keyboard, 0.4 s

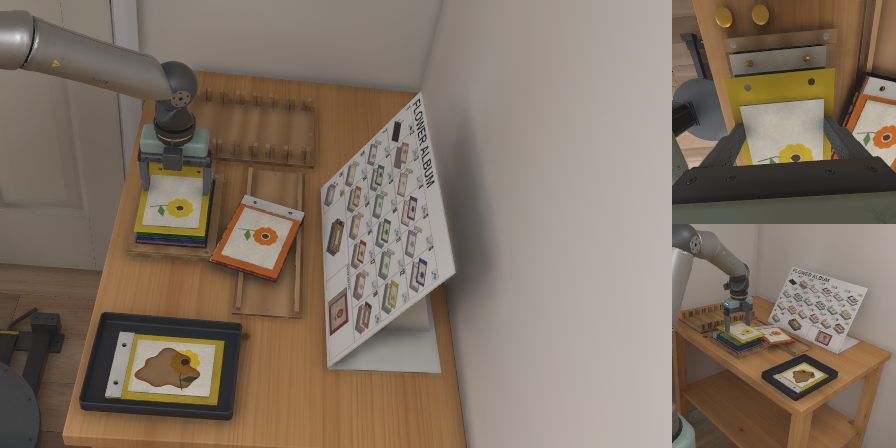R -154 1019 1030, 0 100 0, 100 0 2, 95. Camera 1093, 10 72 69, 99 -13 0

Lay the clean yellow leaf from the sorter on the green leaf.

> f2 w19 x9
